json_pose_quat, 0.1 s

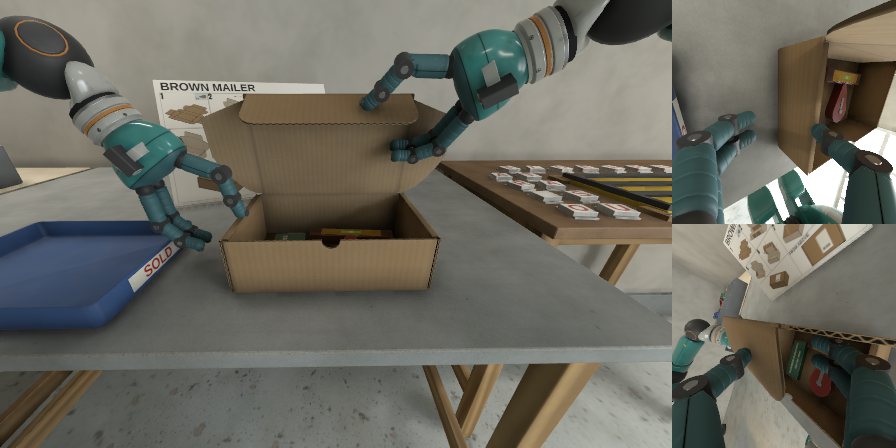R 548 -71 188, 33 81 -49, 35 -58 -73, 65, tips 0 -44 145, 12 38 147, -12 39 147. L 509 166 66, 3 -57 -82, -1 -82 57, 61, tips 0 39 145, 12 -39 147, -12 -39 147. Base. Head 0 26. Camera 195 -1 219, 90 0 -44, 0 -100 0
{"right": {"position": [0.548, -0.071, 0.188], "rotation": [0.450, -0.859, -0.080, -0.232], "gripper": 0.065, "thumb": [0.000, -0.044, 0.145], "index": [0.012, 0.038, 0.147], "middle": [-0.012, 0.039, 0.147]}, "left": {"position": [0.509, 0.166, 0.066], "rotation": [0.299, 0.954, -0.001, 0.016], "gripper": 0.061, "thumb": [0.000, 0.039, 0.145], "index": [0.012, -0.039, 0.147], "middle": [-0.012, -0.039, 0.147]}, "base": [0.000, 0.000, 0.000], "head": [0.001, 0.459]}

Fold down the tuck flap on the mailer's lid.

{"right": {"position": [0.556, -0.069, 0.180], "rotation": [0.442, -0.867, -0.064, -0.223], "gripper": 0.059, "thumb": [0.000, -0.040, 0.145], "index": [0.012, 0.040, 0.147], "middle": [-0.012, 0.040, 0.147]}, "left": {"position": [0.506, 0.171, 0.046], "rotation": [0.274, 0.962, 0.001, 0.005], "gripper": 0.046, "thumb": [0.000, 0.016, 0.142], "middle": [-0.012, -0.040, 0.147]}, "head": [-0.001, 0.459]}
